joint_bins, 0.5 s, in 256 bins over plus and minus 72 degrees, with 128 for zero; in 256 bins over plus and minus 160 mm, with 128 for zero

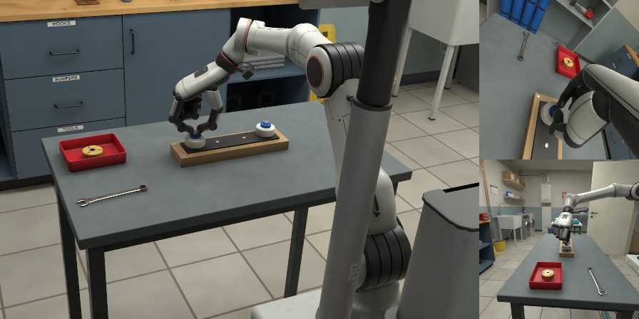R joints 0 29 75 14 82 -109, 689 132 72, -1 -1 -100, 28 96 -1, 0, tips 25 52 154, 26 80 156, 9 62 97, -14 57 87, -30 57 78. Torso joints 376. Camera -654 622 791, 79 -37 -49, -39 -92 6

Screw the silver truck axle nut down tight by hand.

120 106 159 126 70 216 0 128 129 128 128 127 128 128 129 126 128 130 125 127 130 126 128
